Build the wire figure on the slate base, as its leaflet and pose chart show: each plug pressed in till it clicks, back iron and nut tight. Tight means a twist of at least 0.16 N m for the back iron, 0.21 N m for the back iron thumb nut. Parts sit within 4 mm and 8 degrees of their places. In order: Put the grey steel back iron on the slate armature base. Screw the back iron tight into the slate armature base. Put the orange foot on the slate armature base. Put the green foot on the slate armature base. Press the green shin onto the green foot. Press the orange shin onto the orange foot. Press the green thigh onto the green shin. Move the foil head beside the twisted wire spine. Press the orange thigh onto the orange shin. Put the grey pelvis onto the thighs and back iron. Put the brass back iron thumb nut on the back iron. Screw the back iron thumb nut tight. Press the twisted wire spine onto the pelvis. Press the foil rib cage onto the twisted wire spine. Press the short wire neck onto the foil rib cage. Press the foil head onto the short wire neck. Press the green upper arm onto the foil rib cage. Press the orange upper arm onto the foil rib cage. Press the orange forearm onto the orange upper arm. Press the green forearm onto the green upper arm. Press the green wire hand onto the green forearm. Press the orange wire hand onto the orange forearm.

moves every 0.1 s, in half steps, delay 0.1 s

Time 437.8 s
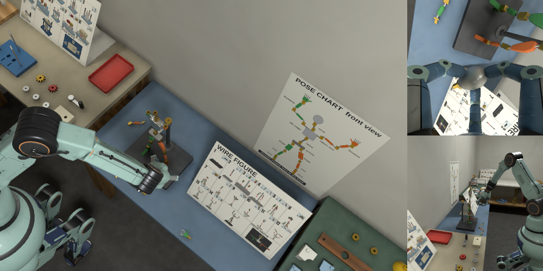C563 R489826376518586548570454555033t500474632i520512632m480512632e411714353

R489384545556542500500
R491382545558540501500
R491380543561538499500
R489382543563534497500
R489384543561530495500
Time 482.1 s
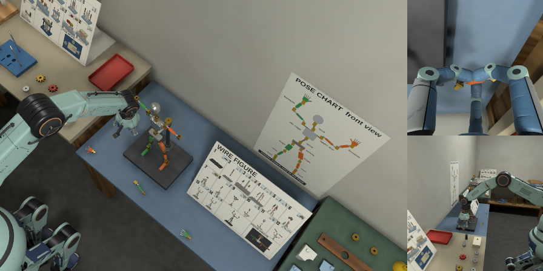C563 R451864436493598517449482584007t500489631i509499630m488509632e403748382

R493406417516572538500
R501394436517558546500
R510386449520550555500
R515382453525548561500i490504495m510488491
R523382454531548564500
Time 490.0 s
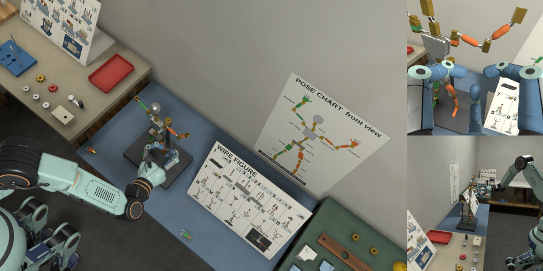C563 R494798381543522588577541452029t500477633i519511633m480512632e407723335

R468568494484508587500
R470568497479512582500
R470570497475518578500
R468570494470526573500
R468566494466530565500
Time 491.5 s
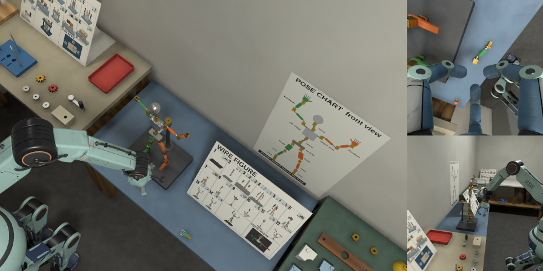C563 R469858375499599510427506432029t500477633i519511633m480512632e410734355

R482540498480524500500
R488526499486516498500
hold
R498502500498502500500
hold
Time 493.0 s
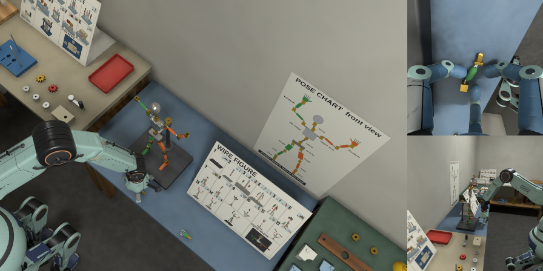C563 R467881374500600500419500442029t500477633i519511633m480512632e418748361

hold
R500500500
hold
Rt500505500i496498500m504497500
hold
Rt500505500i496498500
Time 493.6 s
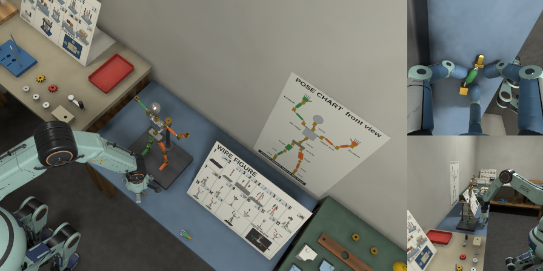C563 R467882374500600500419500441026t500480633i518510633m482511633e418749361

Rt500504500i496497500m504498500
Rt500503500i496497500m504498500
Rt500503500i496497500m504498500
Rt500499500i500500499m502499500
Rt500503498i495498497m504497497
Rt500506495i491495493m508495493
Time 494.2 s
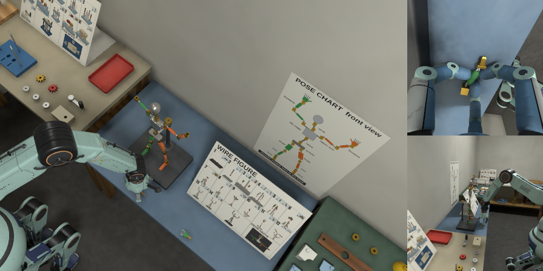C563 R467882374500600500419500441016t500484633i514508633m487508633e418749361

Rt500510494i488493491m511493491
Rt500509494m509494493
Rt500509495i491492493m507494495
Ri493491494m506493495
Ri495491495m504492496
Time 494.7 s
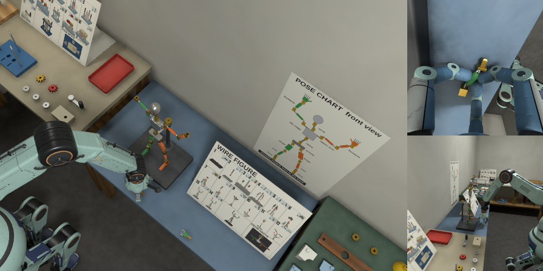C563 R467882374500600500419500441009t500485631i508508630m492507630e418749361

hold
hold
Ri496490495
Rt500507496i498491497m501493497
Rt500506497i500492498m499494498
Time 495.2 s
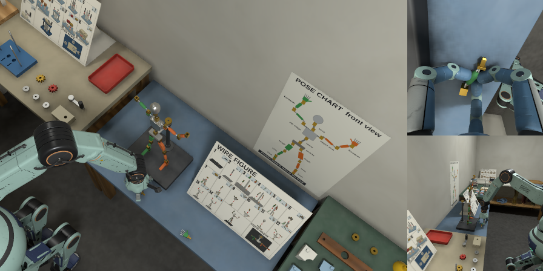C563 R467882374500600500419500441008t500485632i508508631m493507630e418749361

R500498500
R500496500t500508495
R500488500i500492497
R500478500
R500470500
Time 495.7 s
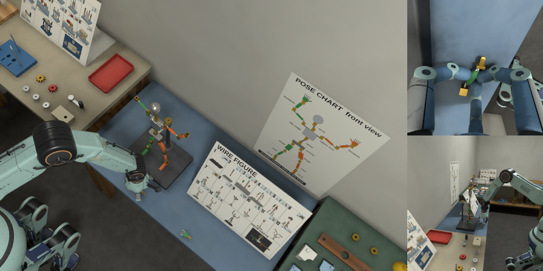C563 R467880374500600500419500441008t500485632i508507631m492507630e418748360

R500468500m498494499
R500478500
hold
hold
hold
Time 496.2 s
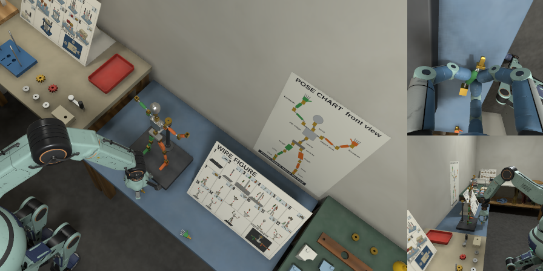C563 R467875374500600500419500441009t500485632i508507631m492506631e415744360

R499470506504508500500
R498438514512516499500
R497410526524528499500
R496398536534540500500t500509494m499493498
R495386544542548503500
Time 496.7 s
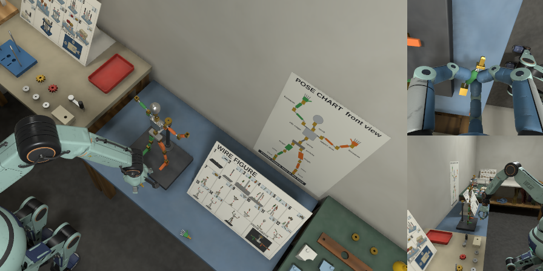C563 R466857380502599516409509460009t500484632i508507631m492506631e408731355

R495382546546550503500t500510493i498491496m500492497
R497380546550548504500t500511493i497490495m501491496
R497380546552546504500
R497380548554544504500i498490495
R497378548556544504500
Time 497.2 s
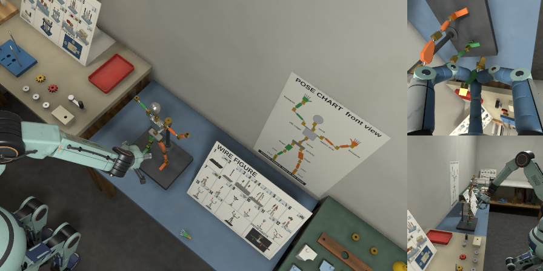C563 R466828392514585551401514503008t500485632i508506631m492506631e396717349

R497378548558542503500
R497382546556538500500
R497380546557536498500
R497382544557534496500
R501384542559534497500
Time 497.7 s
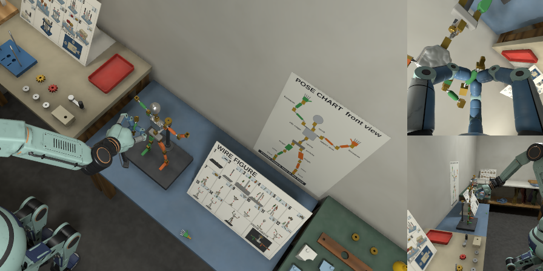C563 R465791406541546579411500546008t500485632i508506631m492506631e376705344

R507384541561532497500
R518396534557528496500
R525414529551526496500
R521446529541520497500
R515476530528514497500
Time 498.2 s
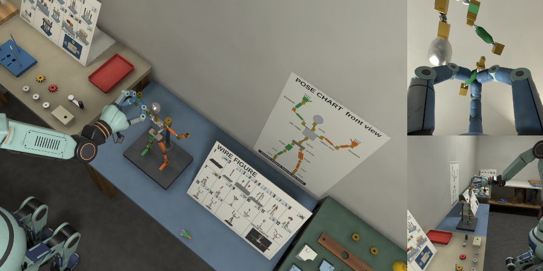C563 R470765415562507579425476561008t500485632i508506631m492506631e370703345

R508494521
R503500508504502498500
hold
hold
R491506509502498498500
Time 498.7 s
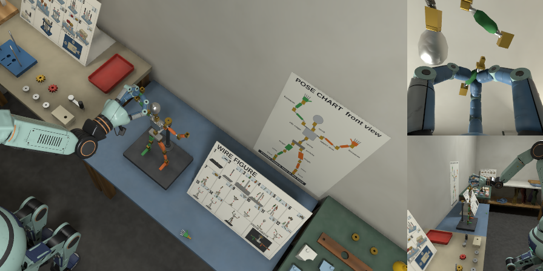C563 R472764417564501577426473562008t500485632i508506631m492506631e372704347

R484510516504496498500
R484512518504494498500
R488510515
R493510507500498498500
R498508504
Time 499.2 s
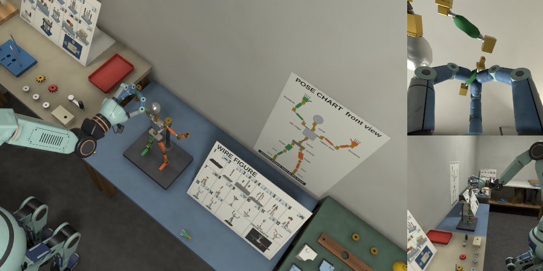C563 R468766421562499579424473559008t500485632i508506631m492506631e374705349

hold
hold
hold
R500502498502498500500
R502506498
R502510498
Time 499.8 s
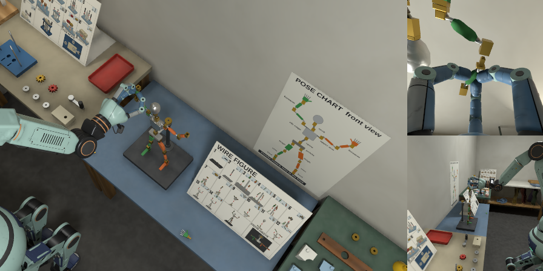C563 R468768421561498579423472558008t500485632i508507631m492506631e375706349

R500512500t500511492i498490496m500491497
R500514500
R500514500
R500514500
R500510500
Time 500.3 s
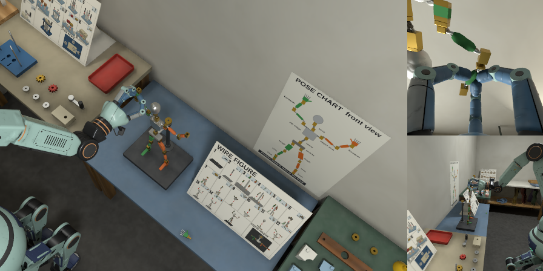C563 R468771421561498579423472558008t500485631i508506631m492506631e377707350

R500506500
R500506500
hold
hold
R500500500
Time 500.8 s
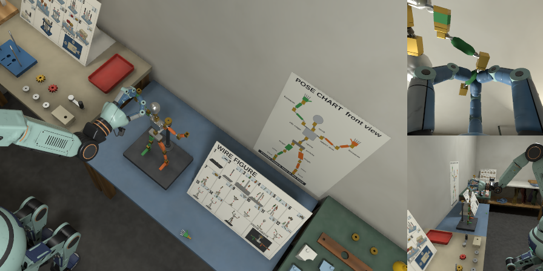C563 R468772421561497579423473558008t500485631i508507631m492506631e378707351

R500498500
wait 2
Rt500506497i499496498m501496498
Rt500501500i499500500m500500501
Rt500498500i502501500m498501500
Rt500497500m497501500
hold
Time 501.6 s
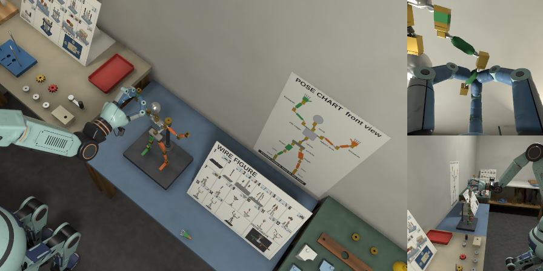C563 R468771421561498579423472558011t500483632i509508632m492507631e378707350

R502500500
Ri501500500
Ri501500500
R495500493
R488500485i501500500
R486500482t500503500i502500500m499500500
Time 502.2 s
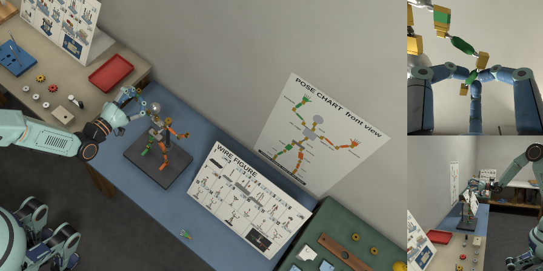C563 R468771420561498579423472558014t500482631i510508631m489508631e377707350

Rt500502501i503501501m497501501
Ri503501501
Ri503501501
Rm498500501
R496506485496498498500t500490501i510505501m490505501
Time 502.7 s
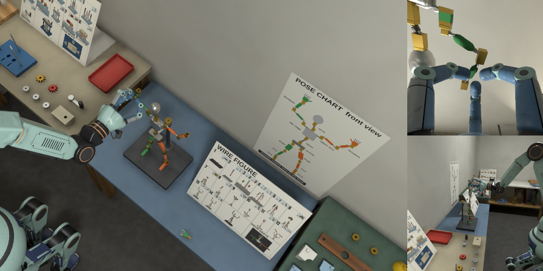C563 R466771418561498579423472558016t500483632i513509632m487509632e376706349

R490514461489496493500
R501534442476492483500i508504500
R526558434459486471500
R546578431448478464500
R553588426440470459500
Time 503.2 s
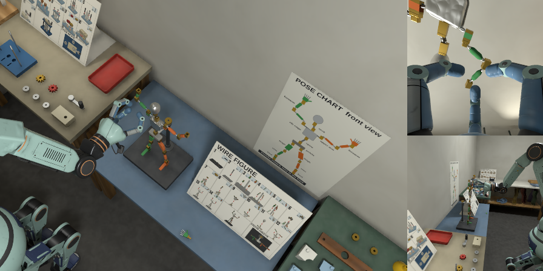C563 R468781405555508583416499555037t500474633i523513633m477513633e384709345

R553588424439464455500t500500499
R553586422439458453500
R553584426439452453500
R551580427441448453500
R548578429443446453500
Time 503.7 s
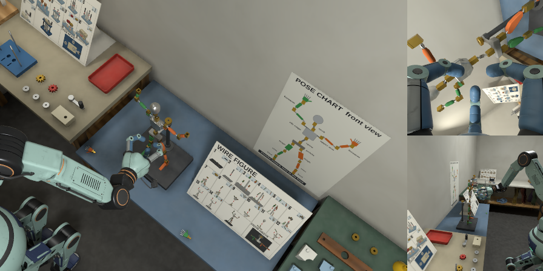C563 R481803387534535587415552512038t500474632i523514633m477514633e401718338

R546576429445444453500
R546576429447442454500
R546578429449440456500
R544576431450438460500
R542574432452434462500
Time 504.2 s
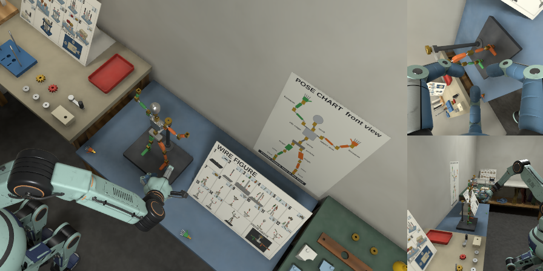C563 R494828365510570570463568437038t500474632i523514633m477514633e418735330

R544574431452432466500
R544576431451430468500
R544576433451428472500
R542574434452430476500
R541572438454432481500
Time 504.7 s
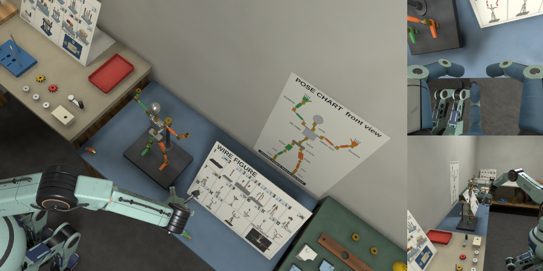C563 R505849345499594535532534411038t500474632i523514633m477514633e429754329

R537564444457438485500
R529554455465448490500
R522542464471460493500
R515530476480472496500
R507514493490488497500
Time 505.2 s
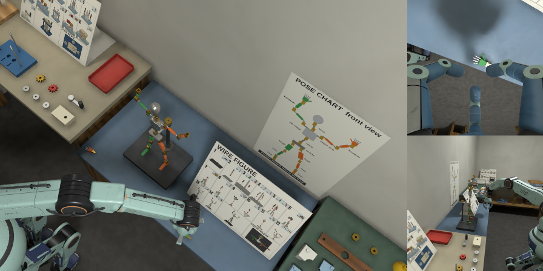C563 R513863331499600504572503431038t500474632i523514633m477514633e433768330

hold
R498500502
hold
hold
hold
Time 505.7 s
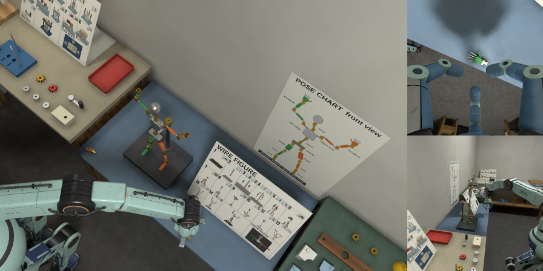C563 R514864330501600500576499434038t500474632i523514633m477514633e433769331

R502520500
R502540500502500502500
R502550500
R502548500500498500500
R502546502
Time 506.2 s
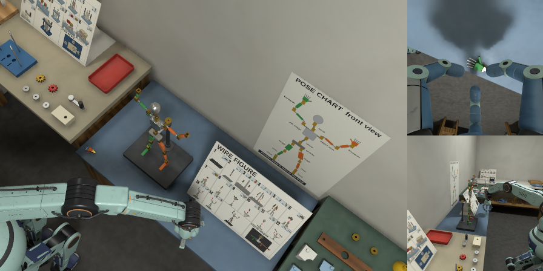C563 R515873330499600500576501435038t500474632i523514633m477514633e435775330

R500540500
R500532500
R500524500
hold
hold
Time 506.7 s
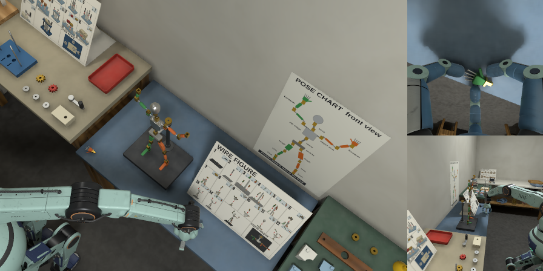C563 R515882330500600500576500435038t500474632i523514633m477514633e436784330

hold
hold
Rt500505500i496497500m505497499
hold
Ri496498500
Rt500503500i496498500m504497500
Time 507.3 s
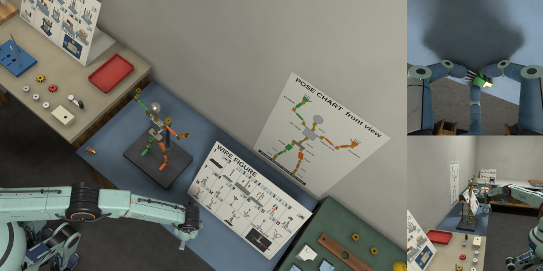C563 R515882330500600500576500435030t500478632i520511633m480511632e436783330

Ri496498500m504498500
Rt500503500i496498500m504498500
Rt500498500i499500500m501500500
R500502500t500501498i496498497m504498497
Rt500505497i492495494m507496495
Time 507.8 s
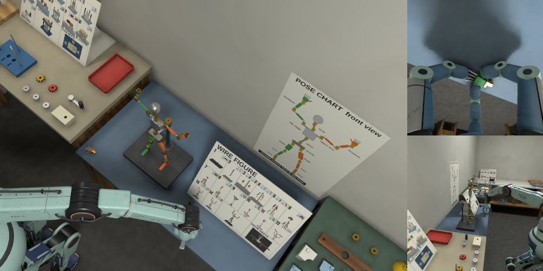C563 R515881330500600500576500435025t500479632i517510633m484509632e436783330

Rt500508496i489494493m510494493
Rt500507497
hold
hold
Ri491495495
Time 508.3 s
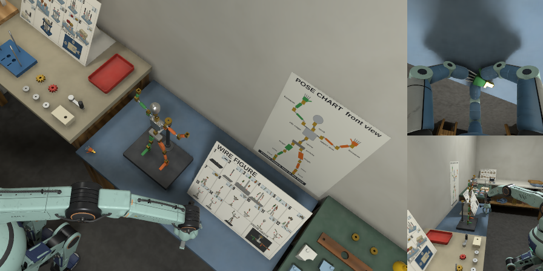C563 R515882330500600500576500435022t500480632i516509631m485509631e436784330

Rt500506496
hold
hold
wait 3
R500500500
R500498500
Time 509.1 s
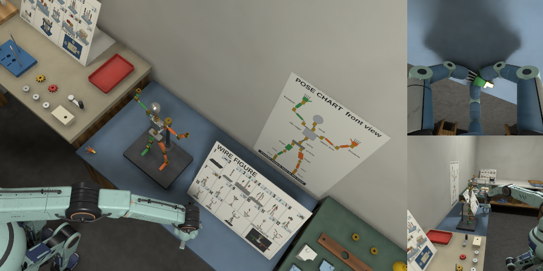C563 R515882330500600500576500435021t500480632i516509631m485508631e436784330

R500492500
R502484500
R502474500
R500468500
R498472500
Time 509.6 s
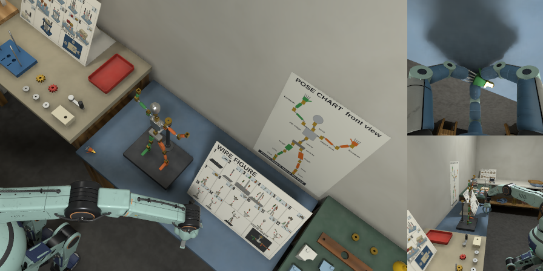C563 R515878330500600500576500435022t500480632i516509631m485508631e435781330

hold
hold
hold
hold
R496472514506502501500
